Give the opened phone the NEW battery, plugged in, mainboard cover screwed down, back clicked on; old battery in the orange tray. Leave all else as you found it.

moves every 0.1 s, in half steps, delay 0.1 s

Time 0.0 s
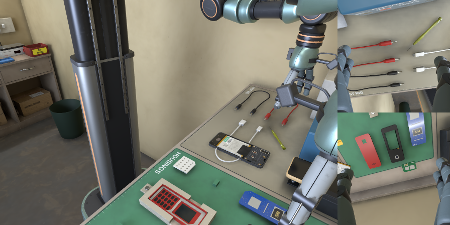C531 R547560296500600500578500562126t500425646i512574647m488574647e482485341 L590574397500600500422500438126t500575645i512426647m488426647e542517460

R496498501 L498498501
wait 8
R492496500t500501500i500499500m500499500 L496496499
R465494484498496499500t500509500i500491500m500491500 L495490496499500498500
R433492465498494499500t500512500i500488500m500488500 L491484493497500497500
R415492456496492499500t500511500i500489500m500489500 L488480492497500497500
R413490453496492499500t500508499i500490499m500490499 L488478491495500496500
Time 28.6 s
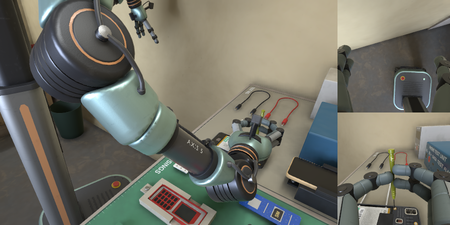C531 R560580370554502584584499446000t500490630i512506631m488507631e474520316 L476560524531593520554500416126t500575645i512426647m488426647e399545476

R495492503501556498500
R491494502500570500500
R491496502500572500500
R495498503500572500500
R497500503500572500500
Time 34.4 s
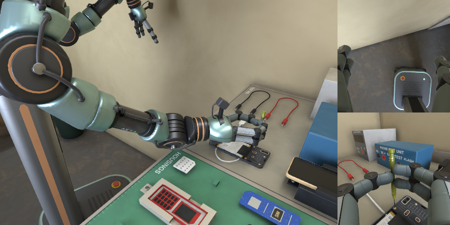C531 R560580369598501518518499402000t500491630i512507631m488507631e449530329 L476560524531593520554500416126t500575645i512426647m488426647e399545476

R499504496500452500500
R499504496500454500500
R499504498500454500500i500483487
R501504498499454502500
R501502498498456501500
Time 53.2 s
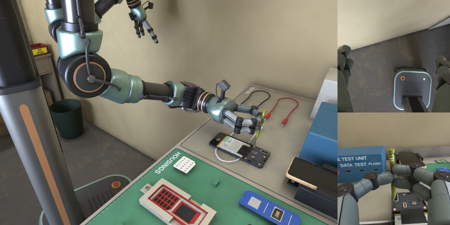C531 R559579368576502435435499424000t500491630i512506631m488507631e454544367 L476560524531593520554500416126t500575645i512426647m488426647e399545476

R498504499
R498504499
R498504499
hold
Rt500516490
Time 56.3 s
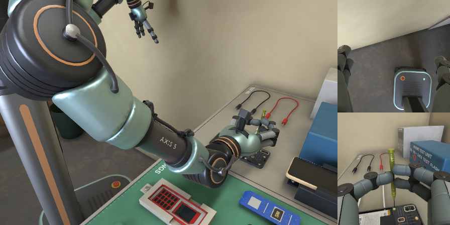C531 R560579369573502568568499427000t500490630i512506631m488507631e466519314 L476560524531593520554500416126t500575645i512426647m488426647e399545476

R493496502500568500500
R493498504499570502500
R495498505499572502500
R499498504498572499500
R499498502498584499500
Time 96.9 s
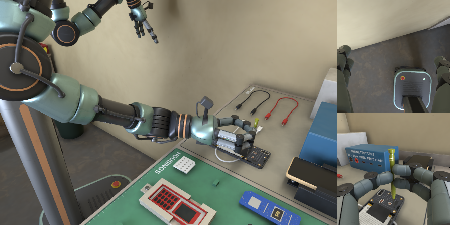C531 R550578356597500475475498403000t500490630i512506631m488507631e440530332 L476560524531593521554500416126t500575645i512426647m488426647e399545476

R499502504499552502500
R498502499499528502500
hold
hold
hold
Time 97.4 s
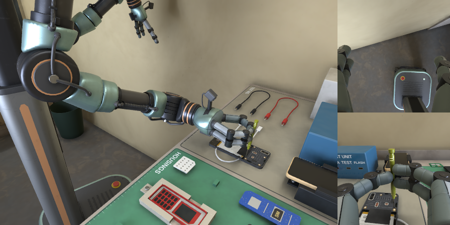C531 R550579356584501445445498416000t500490630i512506631m488507631e443539351 L476560524531593520554500416126t500575645i512426647m488426647e399545476

R498500499
R500504500
R500504500
R498504499
R498504499
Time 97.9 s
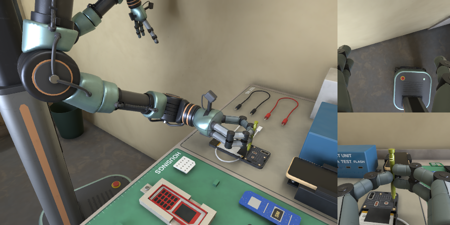C531 R550580356584501445445498416000t500490630i512506631m488507631e443539351 L476560524531593520554500416126t500575645i512426647m488426647e399545476

R498504499
hold
hold
R498502499502482501500
R496504499502464501500
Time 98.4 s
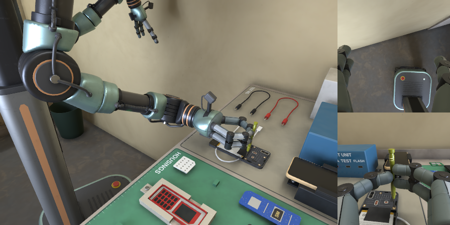C531 R550580356584501446446498416000t500490630i512506631m488507631e443539351 L476560524531593520554500416126t500575645i512426647m488426647e399545476

R495504496500456500500
R497504495500454500500
R499504496501454502500
R499504498501454502500
R497504497499454502500
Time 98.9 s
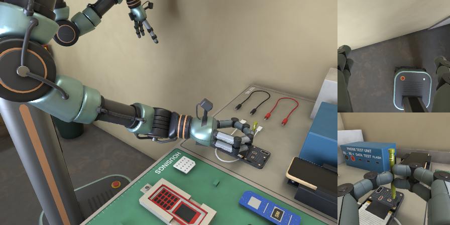C531 R550580356598501482482498402000t500490630i512506631m488507631e440532335 L476560524531593520554500416126t500575645i512426647m488426647e399545476

R497504495500452500500
R499504496500452500500
R499504496499454502500
R499504498499454502500
R499504498499454502500
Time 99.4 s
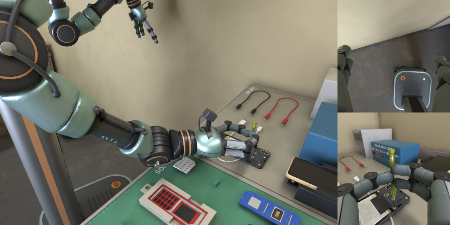C531 R550580357597501523523498403000t500490630i512506631m488507631e446522319 L476560524531593520554500416126t500575645i512426647m488426647e399545476

R499504496499454502500
R499504496499452502500
R501504496499454502500
R501504498500454500500
R501502498500454500500
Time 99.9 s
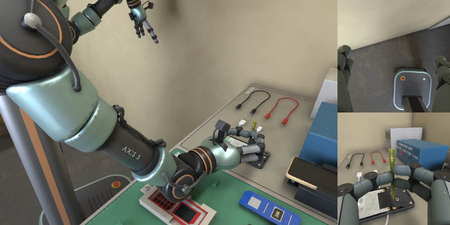C531 R550580357580501560560498420000t500490630i512506631m488507631e458515311 L476560524531593520554500416126t500575645i512426647m488426647e399545476

R501502498499458502500
R501500498499472502500
R500496500
R498490499
R498486501498506499500
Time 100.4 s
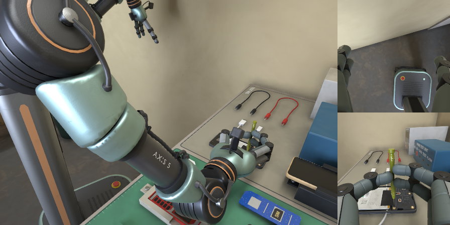C531 R551580358563501577577499437000t500490630i512506631m488507631e467515311 L476560524531593520554500416126t500575645i512426647m488426647e399545476

R498488501499534498500
R497492503501564498500
R493496504500580500500
R491496504500584500500
R493498502500586500500
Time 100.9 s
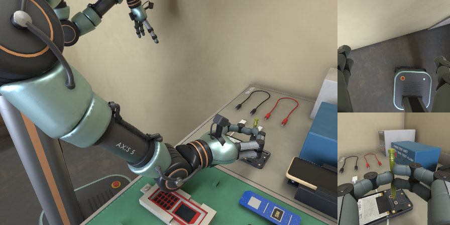C531 R551578357591501542542498409000t500490630i512506631m488507631e456514310 L476560524531593521554500416126t500575645i512426647m488426647e399545476

R497500503500588500500
R499500504500594500500
R501500504499596502500
R501500504499596502500
R499502504499588502500
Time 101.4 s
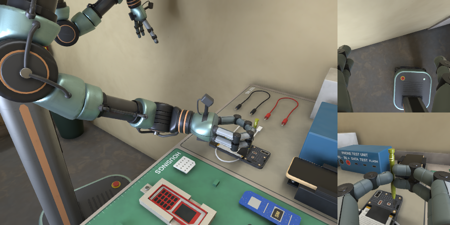C531 R550578356593501463463499407000t500490630i512506631m488507631e440533338 L476560524531593520554500416126t500575645i512426647m488426647e399545476

R499504504499568502500
R498504499499544502500
R499500498500522500500
hold
hold
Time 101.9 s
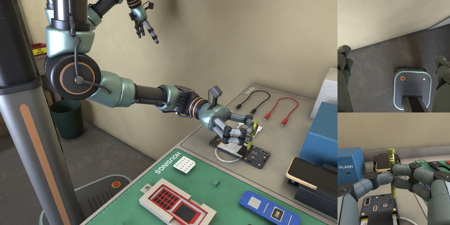C531 R550579356568501427427498432000t500490630i512506631m488507631e450543360 L476560524531593520554500416126t500575645i512426647m488426647e399545476

R498498499500500500500
hold
R500502500
R499504498
R499504498
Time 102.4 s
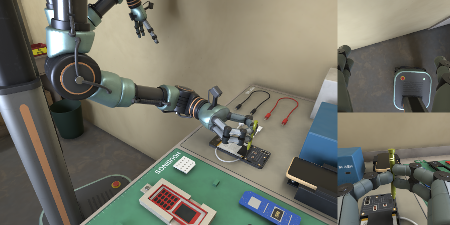C531 R550579356568501426427498432000t500490630i512506631m488507631e450543361 L476560524531593520554500416126t500575645i512426647m488426647e399545476

R498502499
R498504499
R498504499
hold
hold
R496502499502482501500
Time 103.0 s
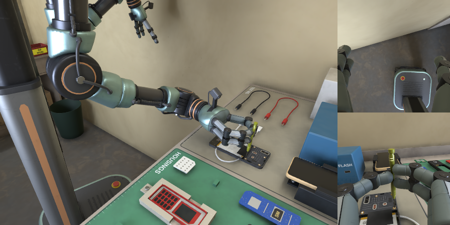C531 R550580356568501427427498432000t500490630i512506631m488507631e451543361 L476560524531593520554500416126t500575645i512426647m488426647e399545476

R496502499502464501500
R495502496500454500500
R495504496500454500500
R497504497502454501500
R497504497501452502500
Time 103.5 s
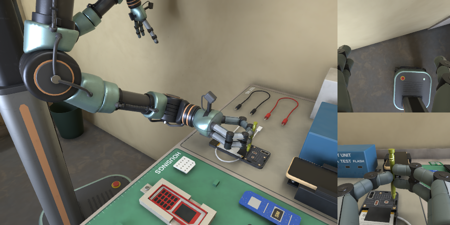C531 R550580356585501448448498415000t500490630i512506631m488507631e443539350 L476560524531593520554500416126t500575645i512426647m488426647e399545476

R497504497499452502500
R497504497500454500500
R497504497500454500500
R499504496499454502500
R499504496499454502500
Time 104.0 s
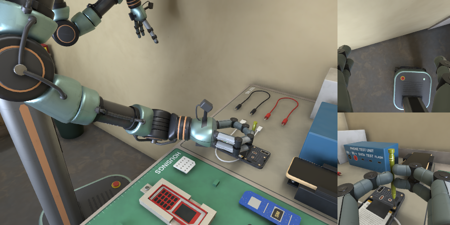C531 R550580357599501486486498401000t500490630i512506631m488507631e440530332 L476560524531593520554500416126t500575645i512426647m488426647e399545476

R499504496501452502500
R499504498501452502500
R499504498499454502500
R497504497500454500500
R499504498500454500500
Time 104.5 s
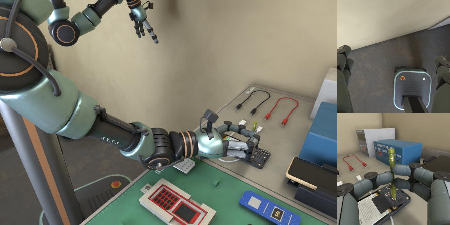C531 R551580357596501526527498404000t500490630i512506631m488507631e448520317 L476560524531593520554500416126t500575645i512426647m488426647e399545476

R499504498499454502500
R499504496499452502500
R499504496499452502500
R501504498499454502500
R501504498498454501500
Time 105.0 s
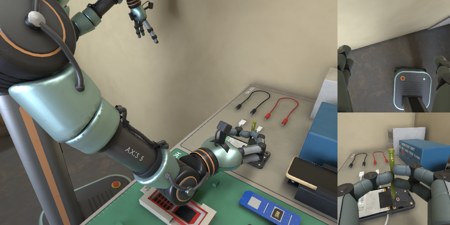C531 R550580357578501563563498422000t500490630i512506631m488507631e460515310 L476560524531593520554500416126t500575645i512426647m488426647e399545476

R499502498498454499500
R501502498500454500500
R500502500499456502500
R500498500499472502500
R498496499
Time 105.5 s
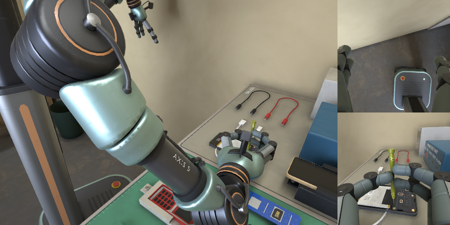C531 R550580358547501588588498453000t500490630i512506631m488507631e474518314 L476560524531593520554500416126t500575645i512426647m488426647e399545476

R498490499
R498486501500504500500
R498488501501532498500
R495492503501564498500
R491496502500580500500
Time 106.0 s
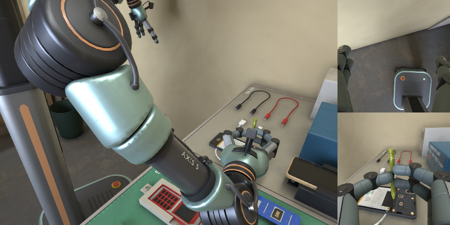C531 R551579358551501586586498449000t500490630i512506631m488507631e472515311 L476560524531593521554500416126t500575645i512426647m488426647e399545476

R489498501499582502500
R493498502499584502500
R495498503500584500500
R497500503500584500500
R497500503500586500500
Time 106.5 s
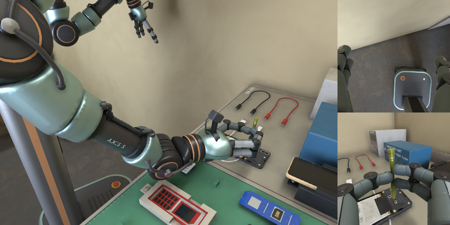C531 R551578357595501531531499405000t500490630i512506631m488507631e450517314 L476560524531593521554500416126t500575645i512426647m488426647e399545476

R499498502498588499500
R499500502498592501500
R499504504499576502500
R499504504499556502500
R498502499499530502500
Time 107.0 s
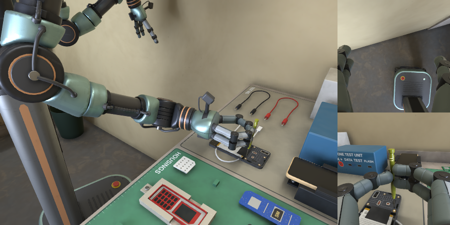C531 R550579356590501457457499410000t500490630i512506631m488507631e441536345 L476560524531593520554500416126t500575645i512426647m488426647e399545476

hold
hold
hold
R500500500
R500502500
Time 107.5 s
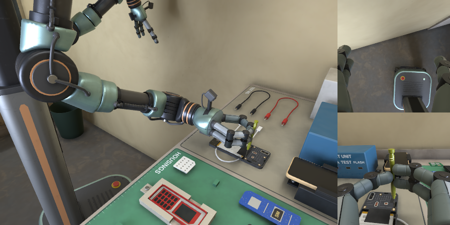C531 R550579356584502445445498416000t500490630i512506631m488507631e443539351 L476560524531593520554500416126t500575645i512426647m488426647e399545476

R500504500
R498504499
R498504499
R498504499
hold
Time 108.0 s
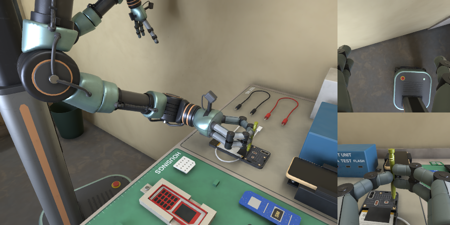C531 R550580356584502445445498416000t500490630i512506631m488507631e443539351 L476560524531593520554500416126t500575645i512426647m488426647e399545476

R498502499
hold
hold
R496502499500482500500
R496502499500464500500
R495504496500456500500
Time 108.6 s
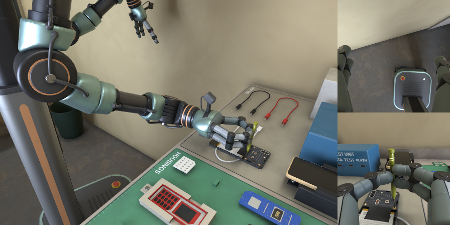C531 R550580356588501452452498412000t500490630i512506631m488507631e442539349 L476560524531593520554500416126t500575645i512426647m488426647e399545476

R497504495502454501500
R497504497501454502500
R497504497499454502500
R499504498500454500500
R499504496499452502500
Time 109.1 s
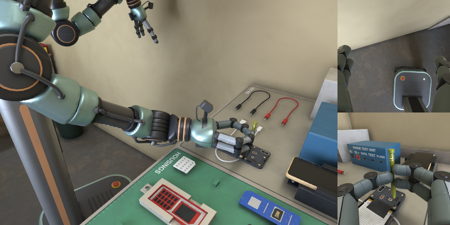C531 R550580357599501490490498401000t500490630i512506631m488507631e440530332 L476560524531593520554500416126t500575645i512426647m488426647e399545476

R497504495499454502500
R499504496499454502500
R499504498499454502500
R499504498499452502500
R499504498500454500500
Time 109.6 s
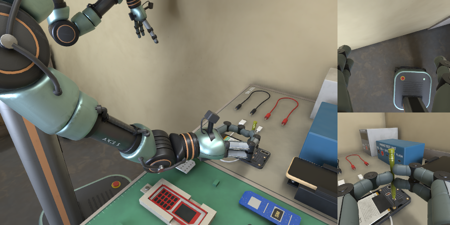C531 R550580357595501530530498405000t500490630i512506631m488507631e448520316 L476560524531593520554500416126t500575645i512426647m488426647e399545476

R499504496499454502500
R499504496499454502500
R501502498499452502500
R501502498500452500500
R501502498500456500500
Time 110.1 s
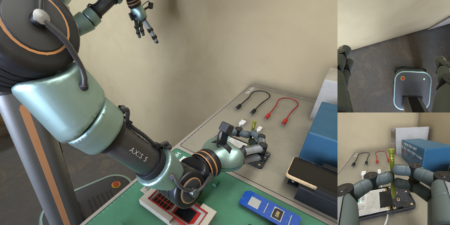C531 R550580358575501566566498425000t500490630i512506631m488507631e460515310 L476560524531593520554500416126t500575645i512426647m488426647e399545476

R501498498499472502500
R500494500
R498490501
R498488501500504500500
R498488501501532498500
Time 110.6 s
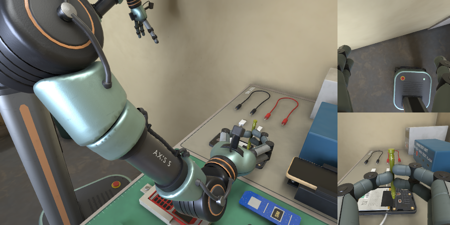C531 R551579358564502577577499436000t500490630i512506631m488507631e467514310 L476560524531593520554500416126t500575645i512426647m488426647e399545476

R495492503499564498500
R491496504500582500500
R491496504500586500500
R495498503500586500500
R499500504500590500500
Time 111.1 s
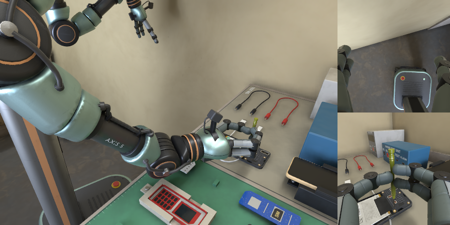C531 R550578357596501528528499404000t500490630i512506631m488507631e451516313 L476560524531593521554500416126t500575645i512426647m488426647e399545476

R501500502500592500500
R499500502499594502500
R499500504499596502500
R499502504499588504500
R499504504499568502500
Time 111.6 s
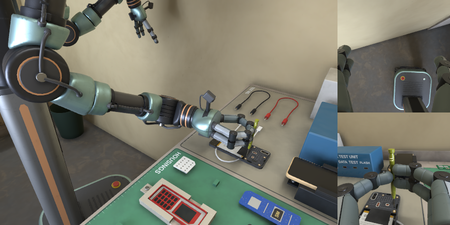C531 R550578356585501448448500415000t500490630i512506631m488507631e441537345 L476560524531593520554500416126t500575645i512426647m488426647e399545476

R499502502499544502500
R499500498498522499500
R497498497
R497498497500500500500
hold
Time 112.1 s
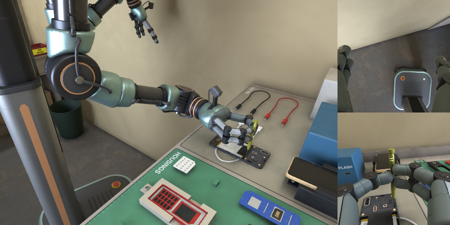C531 R550579356567501426426498433000t500490630i512506631m488507631e450543361 L476560524531593520554500416126t500575645i512426647m488426647e399545476

hold
R500502500
R500504500
R498504499
R498504499
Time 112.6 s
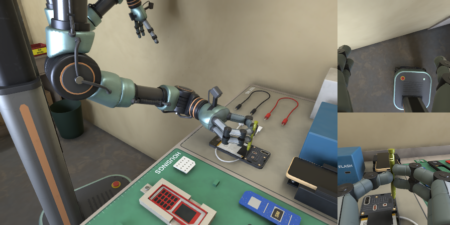C531 R550580356568502427427498432000t500490630i512506631m488507631e450543361 L476560524531593520554500416126t500575645i512426647m488426647e399545476

R498504499
R498504499
hold
hold
R499500498
R499496498
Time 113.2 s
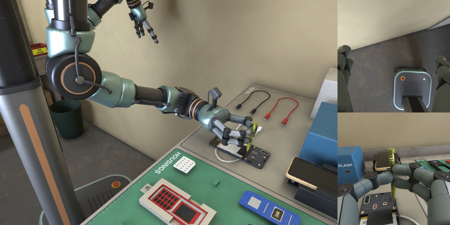C531 R550580356568501427427498432000t500490630i512506631m488507631e450543361 L476560524531593520554500416126t500575645i512426647m488426647e399545476

hold
hold
R499500498
R498504499
hold
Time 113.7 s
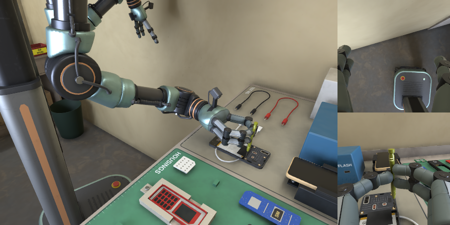C531 R550580356568502427427498432000t500490630i512506631m488507631e450543361 L476560524531593520554500416126t500575645i512426647m488426647e399545476

hold
R499502498
hold
R498502499502498501500
R496502499502482501500
R496502499500466500500
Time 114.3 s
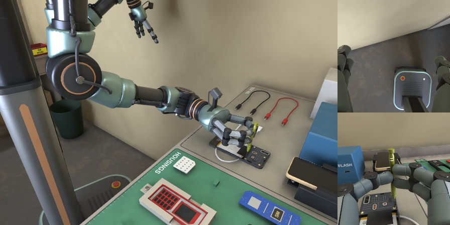C531 R550580356568502427427498432000t500490630i512506631m488507631e450543361 L476560524531593520554500416126t500575645i512426647m488426647e399545476

R495502496500456500500
R495502496500454500500
R497502497500454500500
R497502497500452500500
R497504497502452501500
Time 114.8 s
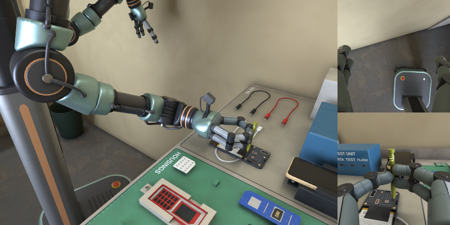C531 R550580356589501455455498411000t500490630i512506631m488507631e441537346 L476560524531593520554500416126t500575645i512426647m488426647e399545476

R497504497501454502500
R497504497499454502500
R499504498499452502500
R499504496500452500500
R499504496500454500500
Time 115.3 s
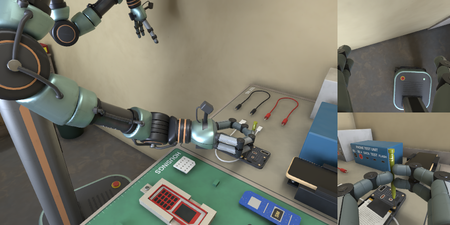C531 R550580357600502495495498400000t500490630i512506631m488507631e442527328 L476560524531593520554500416126t500575645i512426647m488426647e399545476

R499504498499454502500
R499502498499454502500
R499504496499454502500
R499504496500452500500
R499504498499454502500
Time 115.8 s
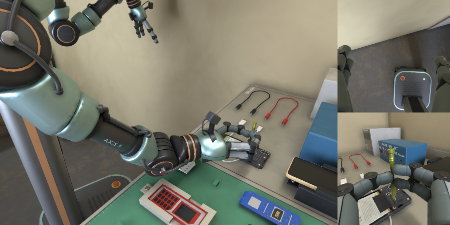C531 R551580357594501534534498406000t500490630i512506631m488507631e451518314 L476560524531593520554500416126t500575645i512426647m488426647e399545476

R499502498499454502500
R499502496500454500500
R499502498500454500500
R499502498499454502500
R501502498498454501500
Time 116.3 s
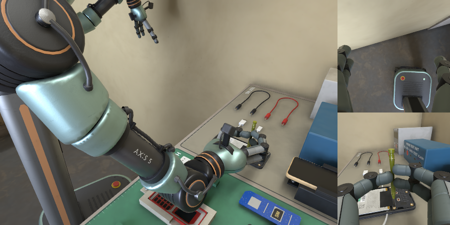C531 R550580357573501569569499427000t500490630i512506631m488507631e463515310 L476560524531593520554500416126t500575645i512426647m488426647e399545476

R501502498498454499500
R500502500500456500500
R500498500499470502500
R500494500
R498490499
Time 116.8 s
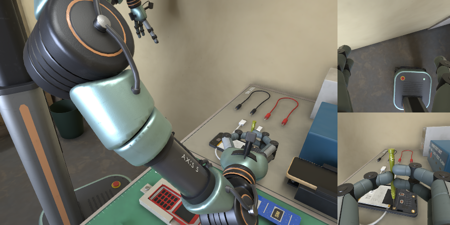C531 R550580358544501590590499456000t500490630i512506631m488507631e475518314 L476560524531593520554500416126t500575645i512426647m488426647e399545476

R498488501500506500500
R495488503501534498500
R495490503501564498500
R492496500500580500500
R491498502500584500500
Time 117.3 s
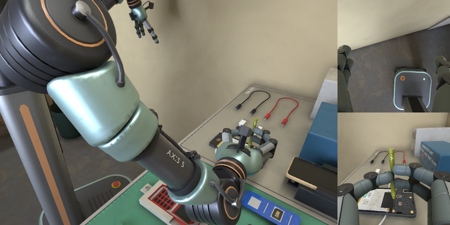C531 R551578358561501579579498439000t500490630i512506631m488507631e468513309 L476560524531593521554500416126t500575645i512426647m488426647e399545476

R493498502500584500500
R495498503500584500500
R497500503500586500500
R497500503500584500500
R498498501499588502500
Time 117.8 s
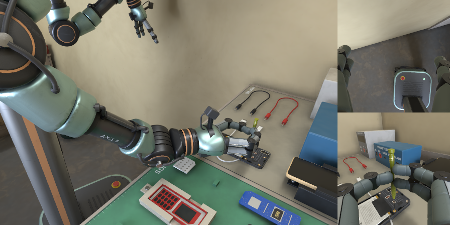C531 R551578357599501515515499401000t500490630i512506631m488507631e446521319 L476560524531593521554500416126t500575645i512426647m488426647e399545476

R499500502499592502500
R499504504499576502500
R499504504499554502500
R498502499498530501500
R499500498
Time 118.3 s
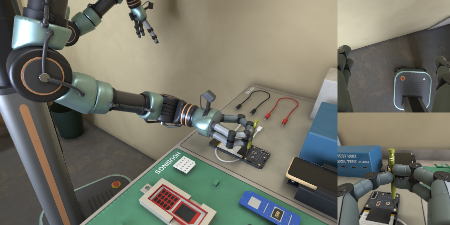C531 R550579356586502449449499414000t500490630i512506631m488507631e442538349 L476560524531593520554500416126t500575645i512426647m488426647e399545476

R499498498500502500500
hold
hold
R498500499
R498504499
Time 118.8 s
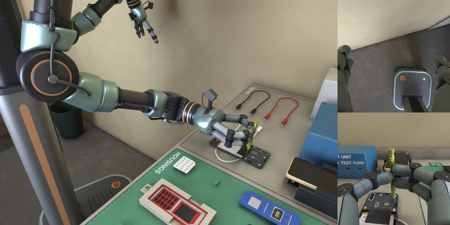C531 R550579356583502445445498417000t500490630i512506631m488507631e443539351 L476560524531593520554500416126t500575645i512426647m488426647e399545476

R498506499
R498504499
R498504499
R498504499
hold
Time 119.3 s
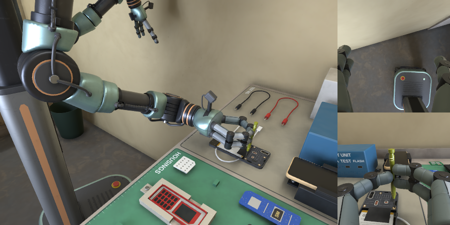C531 R550580356583502445445498416000t500490630i512506631m488507631e443539351 L476560524531593520554500416126t500575645i512426647m488426647e399545476

hold
hold
R501500498
R499496498
hold
R500496500
